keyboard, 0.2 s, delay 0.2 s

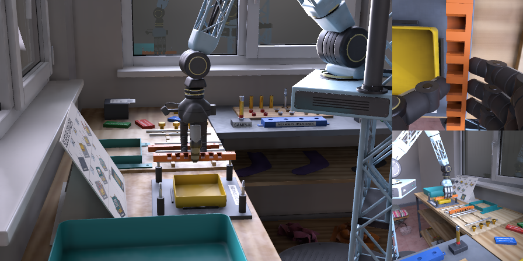R -2 523 1567, 0 100 -2, -7 2 100, 20, tips 0 -22 175, 30 20 178, 0 21 178, -30 21 178. Base. Camera 627, 0 28 96, 100 0 0

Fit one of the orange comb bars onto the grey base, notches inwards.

> f6 s1 x15
